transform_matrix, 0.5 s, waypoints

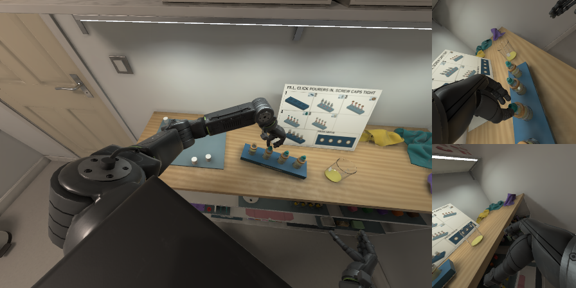R 412 -272 919, 77 54 -34, 57 -82 -1, 81, tips 13 -10 103, 18 89 104, 4 90 105, -11 90 102, -24 88 86. L 566 69 977, -2 3 -100, -61 79 3, 14, tips 13 -25 105, 20 -50 105, 5 -52 104, -8 -35 48, -18 -35 44. Base. Head 36 52. Camera 114 43 1475, 50 36 -79, 59 -81 0
right matrix: 0.281 0.571 0.771 0.412 0.189 -0.821 0.539 -0.272 0.941 -0.006 -0.338 0.919; gripper: 0.081; thumb: 0.013 -0.010 0.103; index: 0.018 0.089 0.104; middle: 0.004 0.090 0.105; ring: -0.011 0.090 0.102; little: -0.024 0.088 0.086
left matrix: -0.790 -0.613 -0.017 0.566 -0.613 0.789 0.031 0.069 -0.006 0.035 -0.999 0.977; gripper: 0.014; thumb: 0.013 -0.025 0.105; index: 0.020 -0.050 0.105; middle: 0.005 -0.052 0.104; ring: -0.008 -0.035 0.048; little: -0.018 -0.035 0.044
base: 0.000 0.000 0.000
head: 0.626 0.910

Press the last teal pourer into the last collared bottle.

right matrix: 0.281 0.571 0.771 0.411 0.190 -0.821 0.539 -0.272 0.941 -0.005 -0.339 0.919
left matrix: -0.790 -0.613 -0.018 0.536 -0.613 0.790 0.032 0.151 -0.005 0.036 -0.999 1.016; gripper: 0.027; thumb: 0.013 -0.019 0.104; index: 0.020 -0.058 0.105; middle: 0.005 -0.058 0.105; ring: -0.008 -0.035 0.054; little: -0.017 -0.033 0.047
